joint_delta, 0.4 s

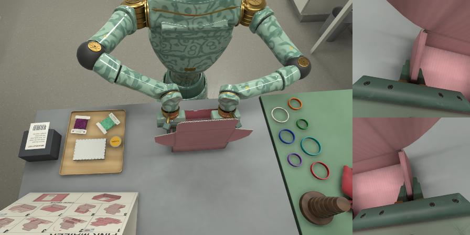R joints 118 28 -121 111 91 -71 108, 533 -117 37, 38 1 -92, 1 -100 0, 10. L joints 93 31 -93 107 91 -98 110, 531 103 22, 34 0 -94, 1 -100 0, 9. Torso joints 258. Base. Camera 883 -135 911, -44 4 -89, 7 100 2

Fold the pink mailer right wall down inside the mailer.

R495487488490501486502502 L497501496503484501506491 B500500500
